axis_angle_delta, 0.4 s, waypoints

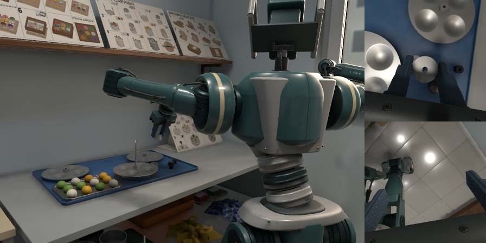R 270 -382 270, 0 0 -100, 0 -100 0, 110. L 523 285 166, 46 19 -87, 40 -92 0, 34. Base. Camera -722 510 419, 95 -26 -15, -26 -97 2

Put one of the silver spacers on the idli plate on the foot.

right position: 0.0 0.0 0.0
left position: -8.7 11.1 3.0; rotation: 0.63 -0.26 0.73 0.6; gripper: 0.0
base: 0.0 0.0 0.0
